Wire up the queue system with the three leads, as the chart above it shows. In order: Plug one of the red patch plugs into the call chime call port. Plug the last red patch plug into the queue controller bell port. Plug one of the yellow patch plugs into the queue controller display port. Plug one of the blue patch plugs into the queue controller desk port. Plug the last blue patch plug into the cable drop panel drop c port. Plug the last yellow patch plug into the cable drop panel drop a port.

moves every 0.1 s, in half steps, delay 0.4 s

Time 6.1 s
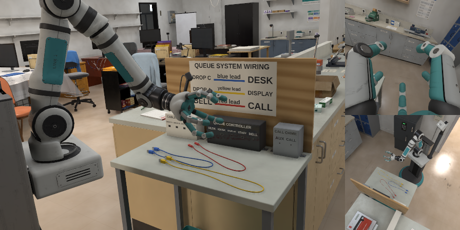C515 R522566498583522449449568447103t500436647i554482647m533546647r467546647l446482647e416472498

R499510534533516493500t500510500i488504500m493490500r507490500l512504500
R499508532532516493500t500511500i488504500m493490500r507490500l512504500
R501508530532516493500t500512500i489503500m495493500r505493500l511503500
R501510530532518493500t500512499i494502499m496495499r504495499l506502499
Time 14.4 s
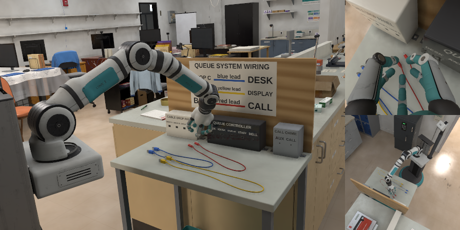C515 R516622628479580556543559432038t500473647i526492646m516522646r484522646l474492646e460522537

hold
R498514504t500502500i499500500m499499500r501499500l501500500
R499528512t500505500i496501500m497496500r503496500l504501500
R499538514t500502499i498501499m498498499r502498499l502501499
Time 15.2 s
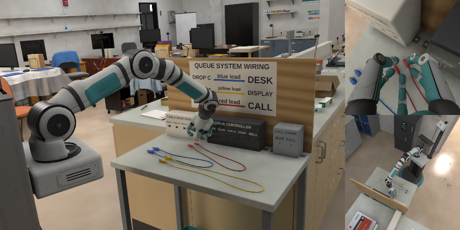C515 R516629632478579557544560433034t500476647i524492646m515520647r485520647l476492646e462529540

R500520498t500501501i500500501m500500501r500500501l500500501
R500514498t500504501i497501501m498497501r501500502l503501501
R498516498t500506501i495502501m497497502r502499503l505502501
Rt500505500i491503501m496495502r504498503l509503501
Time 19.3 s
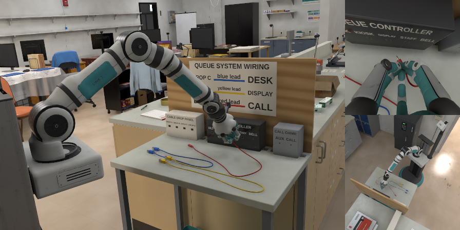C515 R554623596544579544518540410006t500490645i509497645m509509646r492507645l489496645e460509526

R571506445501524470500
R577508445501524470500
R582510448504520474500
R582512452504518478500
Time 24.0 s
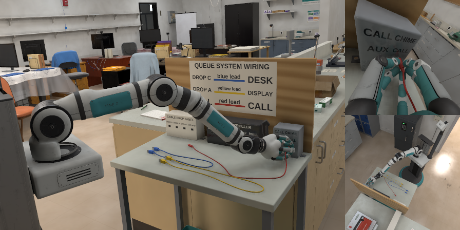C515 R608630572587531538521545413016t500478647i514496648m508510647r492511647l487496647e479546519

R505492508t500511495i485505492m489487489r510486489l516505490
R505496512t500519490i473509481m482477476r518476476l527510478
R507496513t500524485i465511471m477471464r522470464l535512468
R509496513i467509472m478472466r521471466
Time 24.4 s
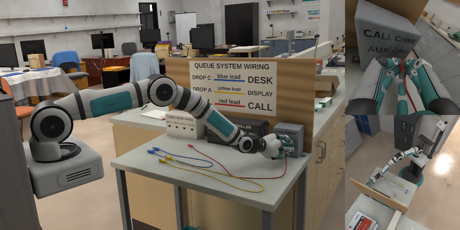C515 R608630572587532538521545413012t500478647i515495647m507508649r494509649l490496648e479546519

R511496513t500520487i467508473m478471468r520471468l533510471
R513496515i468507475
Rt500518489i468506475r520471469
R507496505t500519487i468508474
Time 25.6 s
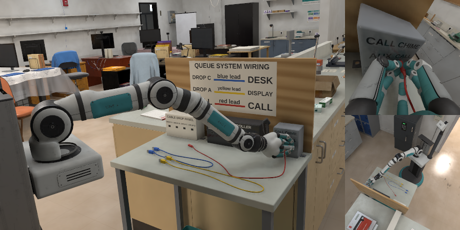C515 R609629575587531538522545413006t500484643i512499645m506507647r496507647l492498646e479549520

Rt500505497i491502495m493491494r506491494l510503494
Rt500499500i500501500m500501500r500501500l500501500
Ri501500500l499500500
Rm500500499r500500499
Rt500500499i500500499m500500499l500500499
Rt500498499i501500499m501501499r499501498l498499499
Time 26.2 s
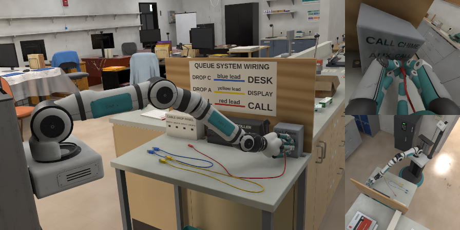C515 R609629575587531539522545414008t500483644i513498645m506507648r495508648l491497646e479549520

Rt500492501i506497500m504505499r496505499l493497500
Rt500486502i510495501m507510499r492509499l487495500
R498496498t500484503m508512500r491511500l487496501
Rt500485503i506496501m506509500
Rt500486503l495498500
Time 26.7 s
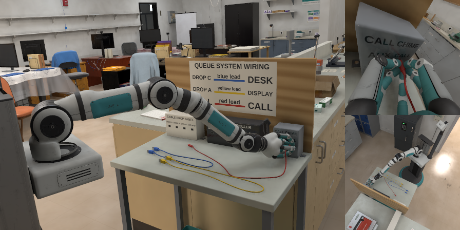C515 R610630574587531538522545413014t500480643i516498645m508510647r493510647l488497646e479549519

Rt500486504l498499500
R498494504t500486504i501499500
R494492503i501500500
R490490501t500486505
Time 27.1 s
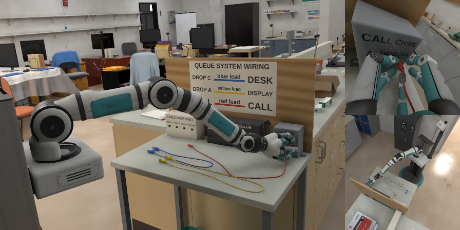C515 R610630573587532538521545413037t500471644i525493646m515520647r485521647l476492647e479548519

R484488495t500487504
R473484490t500489504
R465478485
R460474478t500504500
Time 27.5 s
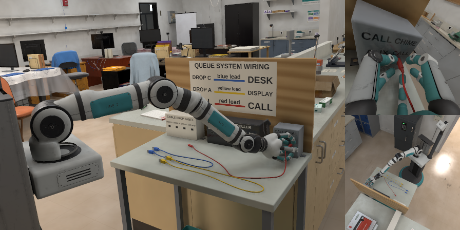C515 R609629573587532538522545413042t500467645i526492646m516522647r484522647l475492647e479547519

R458468476t500511498
R451464490498498504500t500512498
R443464511495496509500t500509498
R430470530491494513500t500506499
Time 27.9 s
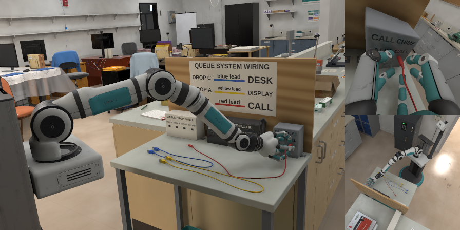C515 R604627571587531538522545413049t500456649i526492646m516522647r484522647l475492647e478539519

R420476543488494519500t500504499
R418482552484492524500t500503500
R421486553482492528500t500503500
R424490553483490530500
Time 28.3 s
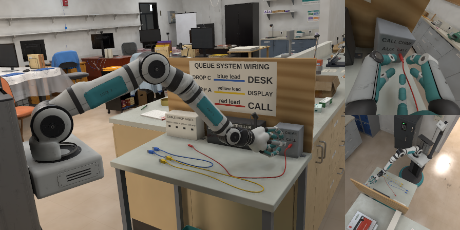C515 R593620569585534539522544413042t500467647i526492646m516522647r484522647l475492647e474525518

R430492551483490532500
R438494546485488532500
R440494546487486531500
R444496541491484531500
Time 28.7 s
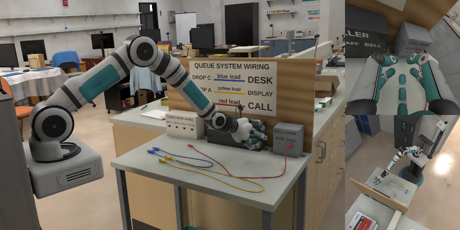C515 R576617580576552538520538410039t500472647i526492646m516522647r484522647l475492647e464512522

R446498543493482533500
R448498543497482532500
R449498539499482530500
R451500537501480530500
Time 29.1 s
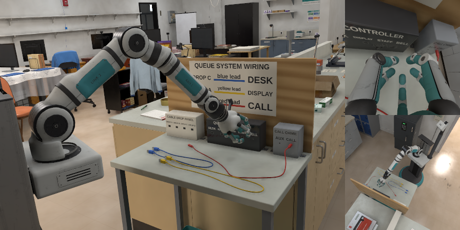C515 R561616590559572537520532407038t500473647i526492646m516522647r484522647l475492647e458506525

R451502537503478530500
R453502536507478528500
R453504536507478528500
R451506537509476527500
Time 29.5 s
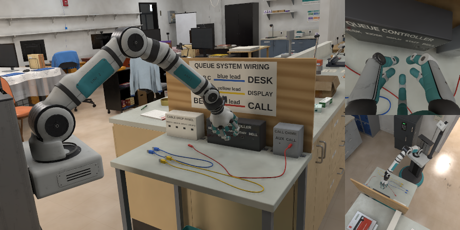C515 R547617601532585541525534409038t500473647i526492646m516522647r484522647l475492647e457507528

R449508539510476525500
R447510541510476525500
R444512545510474523500
R438518550510476519500
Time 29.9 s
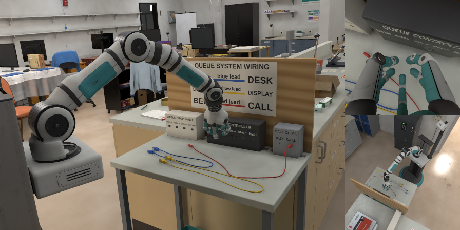C515 R536618610506588547532543416038t500473647i526492646m516522647r484522647l475492647e460512530

R436522550509478515500
R444526543505482512500
R457528534503488506500
R472526521500494504500
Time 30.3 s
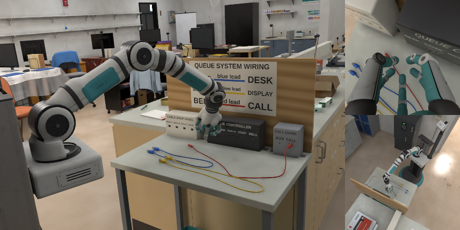C515 R525620619484584552538554425038t500473647i526492646m516522647r484522647l475492647e462519533

R485522509
R494514501
R498504498500500500500
hold
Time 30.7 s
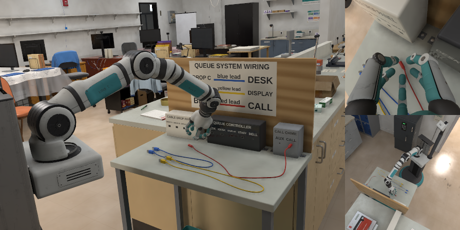C515 R512626629470580552542560432038t500473647i526492646m516522647r484522647l475492647e462527539

hold
R493510491
R487522487
R489528487
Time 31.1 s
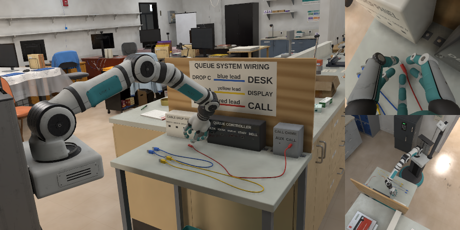C515 R510630631468580551543560432038t500473647i526492646m516522647r484522647l475492647e462530541

R493526491
R495524494
R498518496t500502500i499500500m499499500r502498500l502500500
R498512496t500505500i495501500m497496500r504495500l505502500
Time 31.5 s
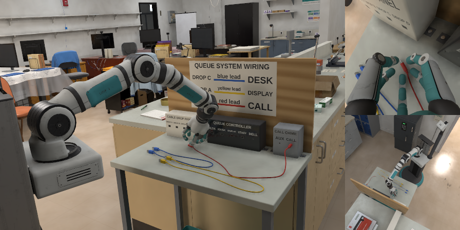C515 R508633630468580551543560432038t500473647i526492646m516522647r484522647l475492647e462530541

R498510496t500508500i492502500m495494500r505494500l508503500
R498510498t500510500i490503500m493493501r506493501l510503500
R498510498t500511500i489504500m493494501l511503500
R498508498t500505500i495502500m497499501l506502500
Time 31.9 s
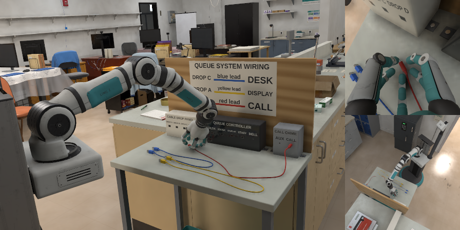C515 R508638629469580551543560432034t500474647i526492646m515520646r485519646l475492647e462532541

R496508498t500504500i495502500m497499501r500504501l505502500
R496506498t500502499i497501498m497500499r504500499l504502498
Rt500505497i493502495m494496496r507496496l508503495
Rt500507495i489504492m492493493r509493494l511504492
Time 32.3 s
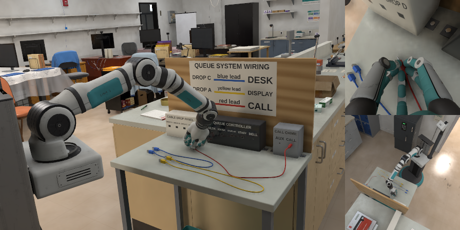C515 R508639629469580551543560432012t500485647i515495647m509510646r490509646l485495647e462533541

Rt500507496i489504493m492492494r509492494l511504493
Rm492493495r509493495
Rt500505498i492504496m493495496r508494496l508504495
R498494498t500503499i495503498m494497498r506497498l506503497
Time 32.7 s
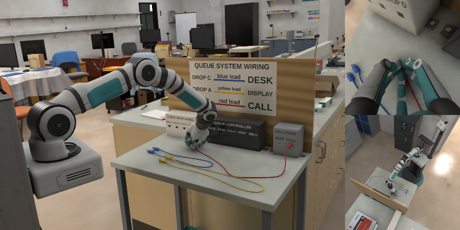C515 R508640629469580551543560432007t500489645i512495645m509508645r491508645l489495646e462533542

R498484498
R498470498i494503496m494496496r507496496l507503496
R498460496t500505498i492503496m493494495r508494495l508503495
R500456496t500505497i491503495m492493494r509493494l509504494
R500458496t500506496i490504494m491492493r509492493l510504493
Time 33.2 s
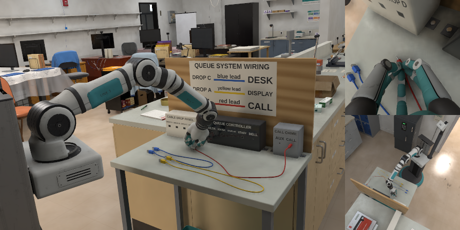C515 R508640629469580551543560432006t500490645i511496645m509507645r491507645l489496646e462533542

R500468498t500506497m491492494l510504494
R500480498r509492494
R500488498
Rr509492494
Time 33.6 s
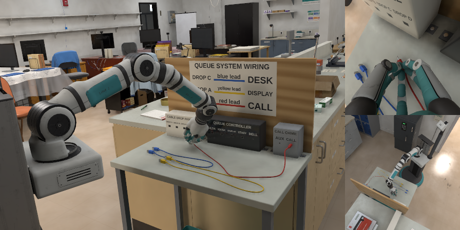C515 R508631629469580551543560432006t500490645i511496645m509508646r491508646l490496645e461527540

Rt500497502i501500502m498502501r502502501l499500502
Rt500497501r503502501l499500501
Rt500498501m497502501
Rr504501499
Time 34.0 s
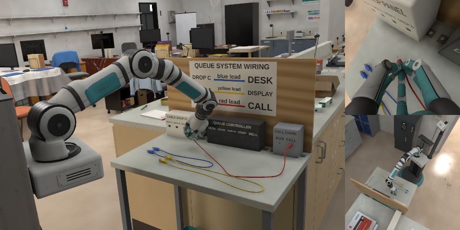C515 R508628629469580551543560432006t500491645i510496645m508508646r491508646l490496645e460525540

Ri499501499r505500498
Rm495499498r505499498
Rr506499498
Rm494499497r506498498
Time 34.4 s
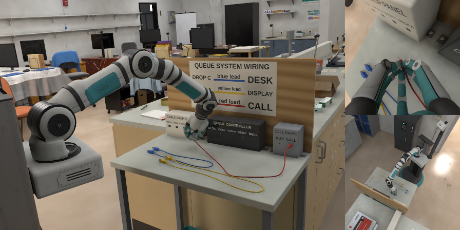C515 R508628629468580551543560432011t500488647i512496647m509510648r490511648l488496647e460525540

Rm494499497
R503492494m494498497r506498497
R514480483502504500500m493498497r507498497
R514480483m493498497
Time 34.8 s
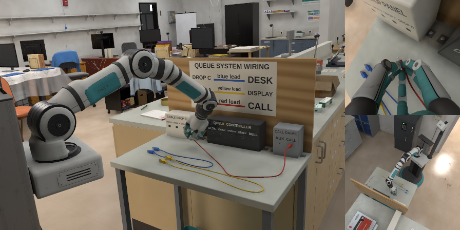C515 R508628629468580551543560432011t500488647i512496647m509511648r491511648l488496647e460525540

R505488489r507497497
hold
R500498498m492497496r508497496
R500498498
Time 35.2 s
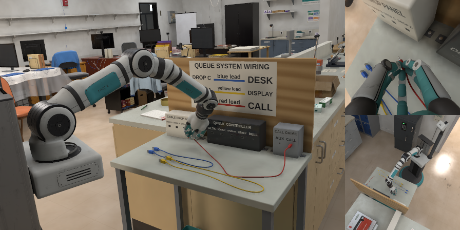C515 R510626627470580552541560432010t500488647i512496647m509511647r491511648l488496647e461523538

Rm491497496
Rr508497496
hold
R509488489500502498500m491497496r509497496
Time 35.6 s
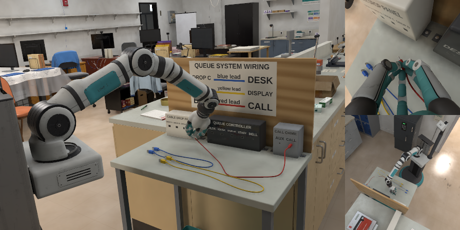C515 R510625627469580552541560432010t500488647i512496647m509510647r492510647l488496647e461524538

R522474476502508498500m490497496
R533470465501516494500
R542478458499522488500r510497496
R544488456497528486500m490497496
R542492458495532484500m489497496
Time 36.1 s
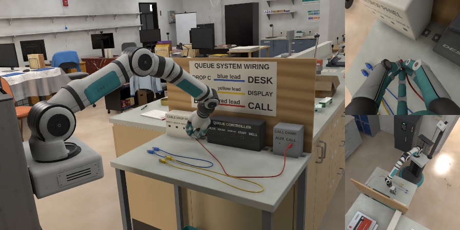C515 R511624626470580552541560432009t500488647i512496647m509510647r492510647l488496647e461523538

R539494464494532480500r510497495
R535496467496532478500
R533498469496532478500m489498495r511497495
R533500469496530476500
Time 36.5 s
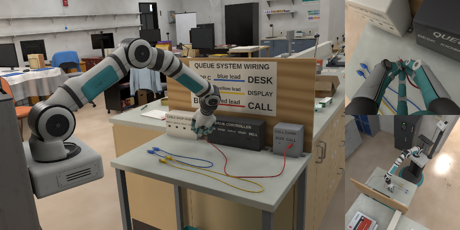C515 R521620617487582556532556424009t500488647i512496647m508510647r492510647l488496647e459512531

R532500471498528476500r511497495
R532500471498530476500m488498495
R534500473498530474500
R534504473498528474500m488498495
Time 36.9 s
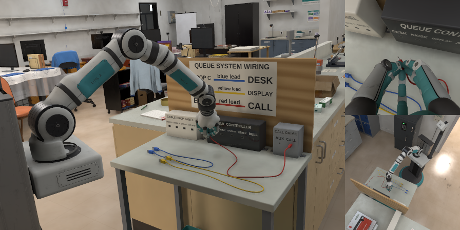C515 R530620610514584553521550416009t500488647i512496647m508509647r492510647l488496647e455505529

R534506473498528474500r512497495
R535506471499528472500
R539506470499526472500
R543508470499526472500
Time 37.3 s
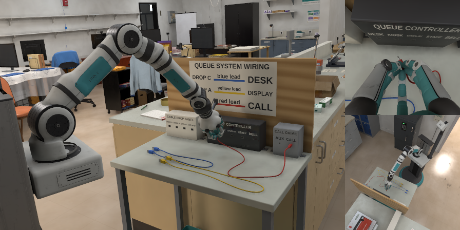C515 R538620604540580546511545411008t500488647i512496647m508509647r492510647l488496647e452503529

R549510469501526472500
R556512471503524472500
R560516478504518478500m488498494r513497494
R561516488505514484500
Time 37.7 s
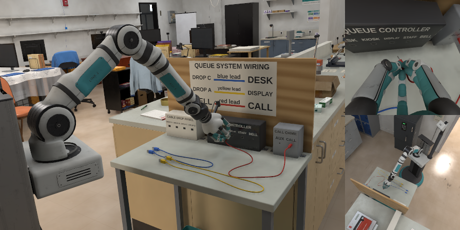C515 R546621599561571536503544410009t500488647i512496647m508510647r492510647l488496647e452504531

R550514497503508490500m487498494
R533510507501504494500
R517504509
R504502504502500498500r513497494
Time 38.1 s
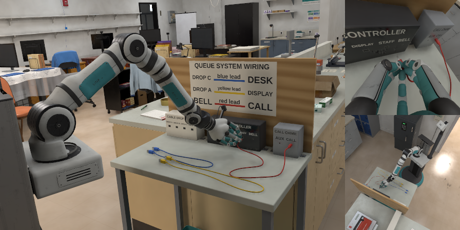C515 R559624593578557525496545411008t500488647i512496647m508510647r492510647l488496647e457512534

hold
hold
R502496498496506504500r514497494
R502494500493512507500m486497495
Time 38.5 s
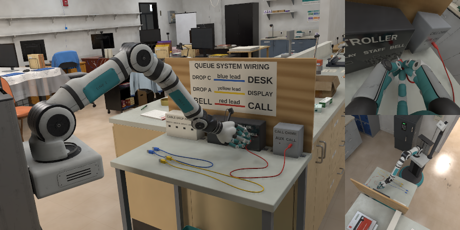C515 R567627594582553523494547412009t500488647i512496647m508510646r492510647l488496647e460520536

R500492502491512507500
R498494500491510507500
R498496500
Rm486498494
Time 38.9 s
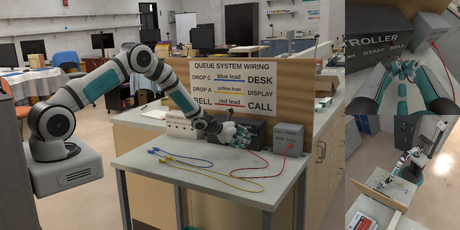C515 R568626594582553521493546412008t500488647i512496647m508510646r492510647l488496647e460520537

R500498496500502500500
Rr515496493
Rm486498493
R500496498
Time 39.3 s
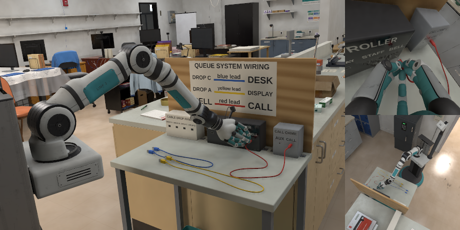C515 R568626595581558512485540410008t500488647i512496647m507509647r492510647l488496647e459521539

hold
hold
hold
hold
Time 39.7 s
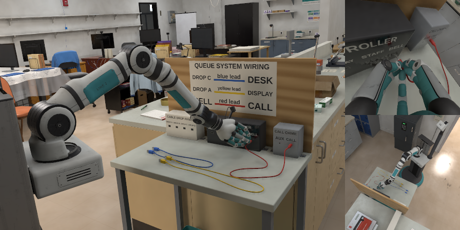C515 R568626595581558511484540410008t500488647i512496647m507510647r492510647l488496647e459521539

hold
hold
Rr515496493
hold
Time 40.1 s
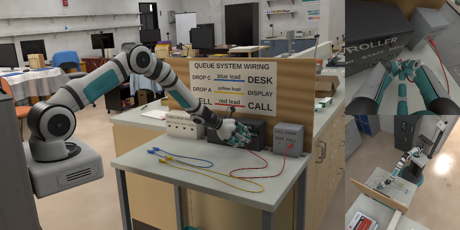C515 R568626595581558511484540410008t500488647i512496647m507510647r492510647l488496647e459521539

Rm485497494
hold
R502498498r516496492
R506498503498504502500
R509500507496506504500
R507500509m485498493
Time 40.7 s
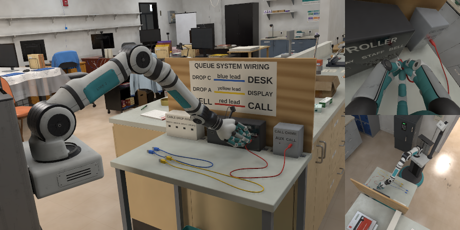C515 R568626595581558511484540410008t500488647i512496647m507510647r492510647l488496647e459521539

R505500508
R505496506
R505496506
R505498506502498498500r517496492
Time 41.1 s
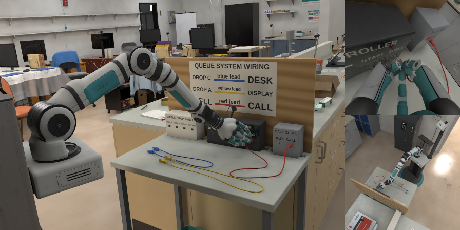C515 R569626596580560508481539410008t500488647i512496647m507509647r492510647l488496647e459524540

R504498504504496498500
R504498504506494497500
R504498504506494495500m484496492r516495491
hold
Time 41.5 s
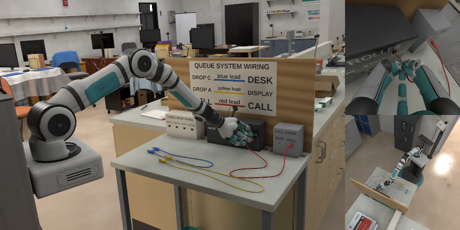C515 R570626598580559508481539410009t500488647i512496647m508510647r493510647l488496647e460525541

Rm483495492r516493491
Rr516493491
Rm483494492
R502496500502498500500t500497500i502499500m485497492r514495491l498499500
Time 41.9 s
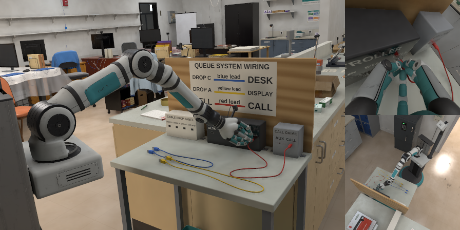C515 R571626599581558512484541410010t500488647i512496647m508511647r493512647l488496647e460525540

R500496500504496498500t500494500i505498500m487500492r512499491l495498500
R502498500506492495500t500491500i508497500m490503492r509502491l492497500
R502500496509488493500m491504493r508503492
R501504490511486491500m492503494r508502493
R501508488511486491500m492503496r508502495
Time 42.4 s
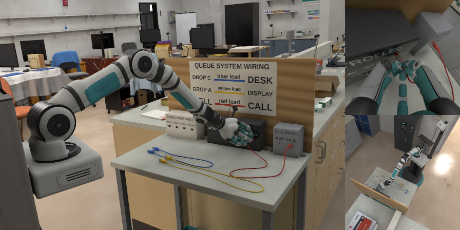C515 R571626599581557514486543411012t500486647i514496647m508512647r493512647l486496647e460525540

R503510484511486491500m493503498r508502497
R503512484511484493500m494503499r507502498
R503514484511484493500t500503500i497501500m503506503r497506503l503501500
R503514484511486493500t500505500i495502500m506506504r494507505l505502500
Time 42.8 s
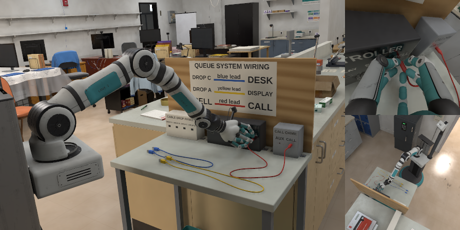C515 R572627599582551524496548413021t500479647i520493647m508515643r491515643l480493647e462524538

R503514486509488493500t500505500i495502500m506507505r494508506l505502500
Ri494502500l506502500
Rt500500499i494502499r498502501l506502499
R500498498502500500500t500500499i494502499l506502499
